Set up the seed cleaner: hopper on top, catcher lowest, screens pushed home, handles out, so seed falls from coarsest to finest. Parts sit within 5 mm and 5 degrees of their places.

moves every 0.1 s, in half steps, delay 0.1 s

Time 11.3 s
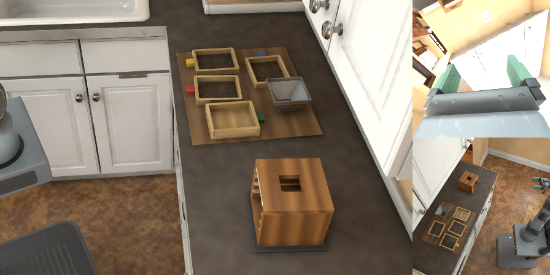C544 R409672418591508542461479590094e369636476

hold
B504500498
B514500494
B528500488
B541499482
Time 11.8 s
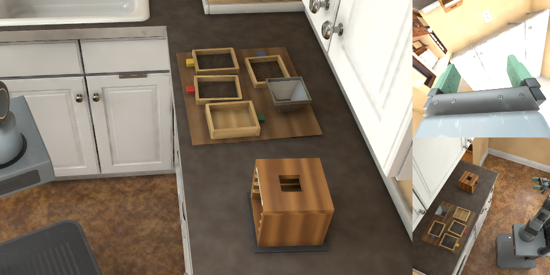C544 R411672419591508541462479590094e371636477

B550499477
B557499476
B560499475
B559499475
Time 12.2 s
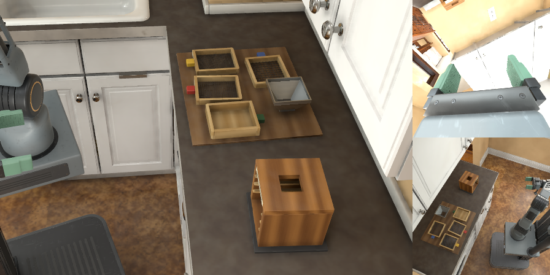C544 R428672426594508534468479592094e389636486

B556499476
B548499480
B537499484
B525499490
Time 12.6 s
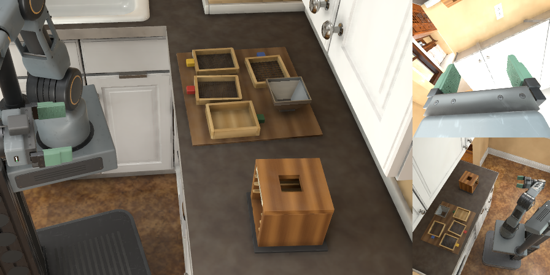C544 R445672431596508527475479594094e413636495

hold
hold
hold
hold
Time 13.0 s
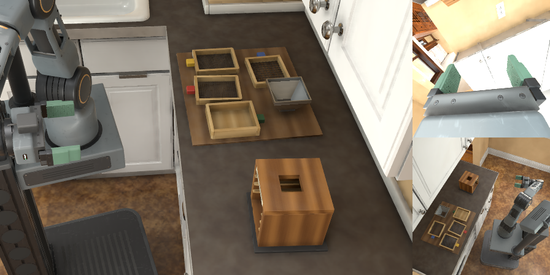C544 R446672432596508527475479595094e416636496

hold
hold
hold
hold
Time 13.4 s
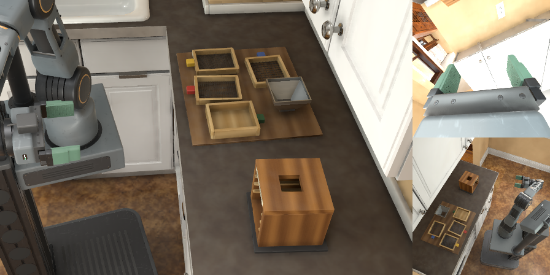C544 R447672432596508527475479595094e416636496

hold
hold
R500504500 B500500500
R500516500e500516500
R500532500e500534500
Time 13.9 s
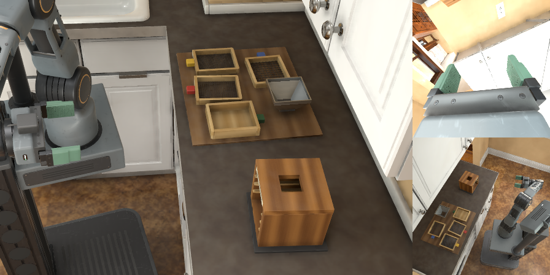C544 R447672432596508527475479595094e416636496

R500544500e500544500
R500550500e500544498
R500550500e500544496
R500544500e500542500
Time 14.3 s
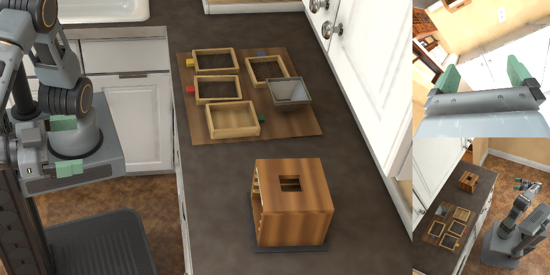C544 R447684432596508527475479595094e416646495

R500540500e500542500
R500532500e500540504
R500516500e500526504
hold
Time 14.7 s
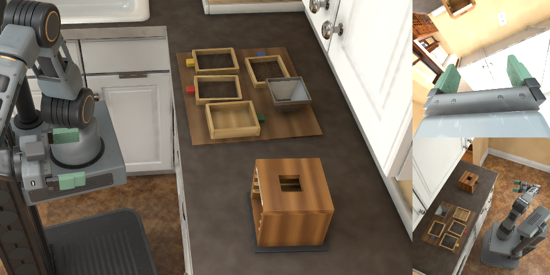C544 R447690432596508527475479595094e416653495

hold
hold
hold
R502502502496496504460
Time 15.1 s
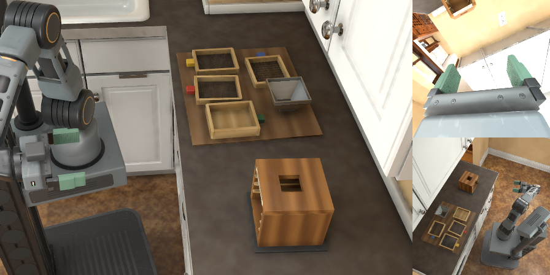C544 R447690432596508527475479595094e416654496

R506504506493490508460
R515510515487482513460
R526514526483478517500
R540518535481476519460
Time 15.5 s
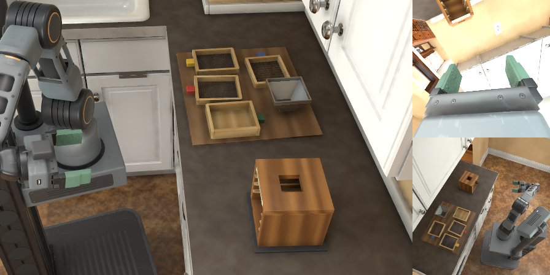C544 R450692435591519537466484593080e417654496

R551520543479474519460
R555524549479474519460
R557524552479476515468
R560522554477476514500
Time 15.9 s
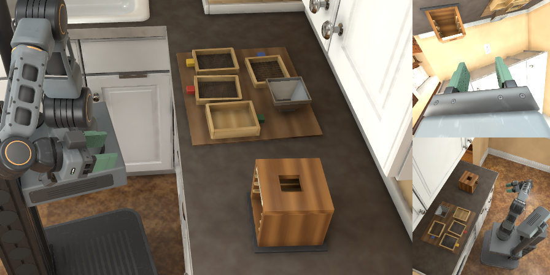C544 R461697444580536548452491587048e420653500

R560522554477474514500
R558520554475474512500
R556518555475474510500
R552516555477474510500
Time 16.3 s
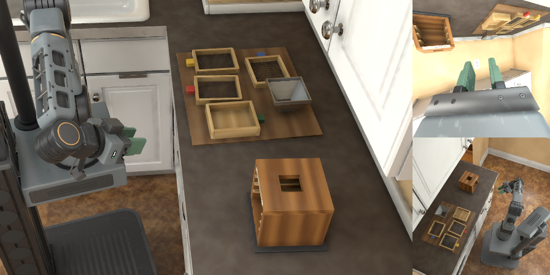C544 R474701455566552554436501577030e421652508

R548514553477474510500
R545512551476474506500
R543512551474472504500
R541512549474472504500
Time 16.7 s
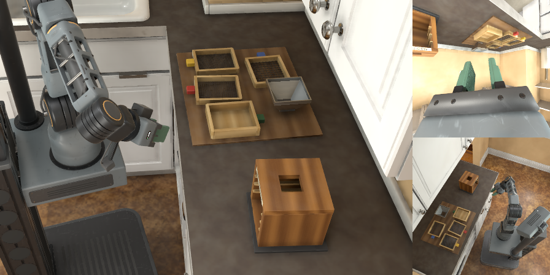C544 R485704467551566555422509562030e421652513

R541510549474472504500
R541508549476474502500
R541508549476474502500
R543508551476472500500
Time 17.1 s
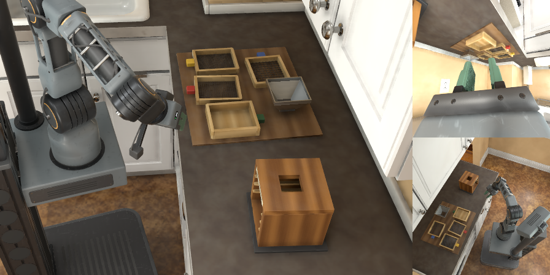C544 R495707479536579549409518539030e419652515

R545508551476470498500
R545510551478472495500
R545510551478472495500
R547510551478472495500
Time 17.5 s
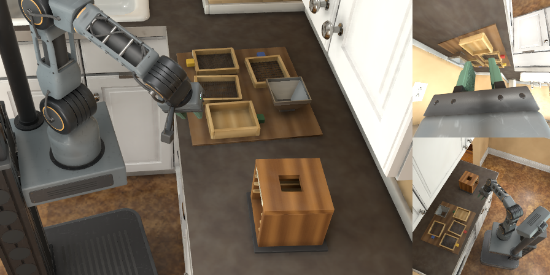C544 R505709490528587541404524514030e420652514

R549510551478472495500
R549510551478472495500
R550512553478470495500
R552510553477470491500
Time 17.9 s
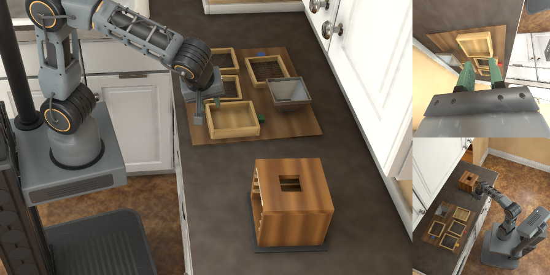C544 R515711500523592532404527491030e424652513

R549510551479470491500
R547510551481472491500
R549510551481472489500
R549510551479470489500
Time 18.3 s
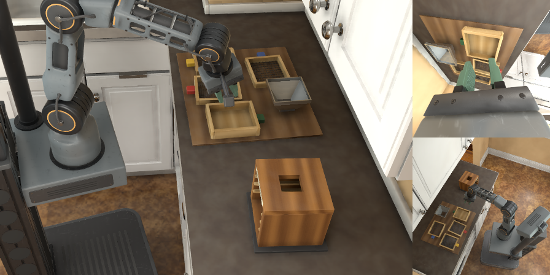C544 R528714513523595521412529463030e433653513

R549510549479470491500
R549510549481470491500
R549510551481470489500
R547510551483470487500
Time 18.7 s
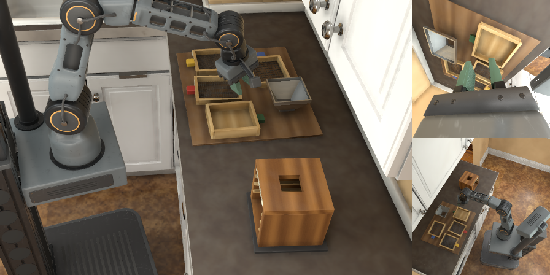C544 R539717523525596511425527439030e442655516

R550508553483470485500
R550508553483470485500
R550510553483470487500
R550510553483470487500
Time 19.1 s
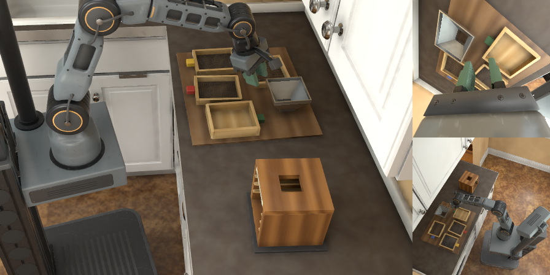C544 R548718533532595506442525423030e448657518

R550508553483470487500
R550508553485470485500
R550508553485470485500
R547508551485468483500
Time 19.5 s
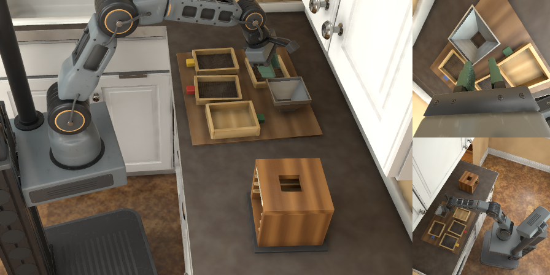C544 R561721546541591502466517408030e459663525

R545510549487468483500
R543510545487470483500
R541512541487470483500
R532514534487470485500
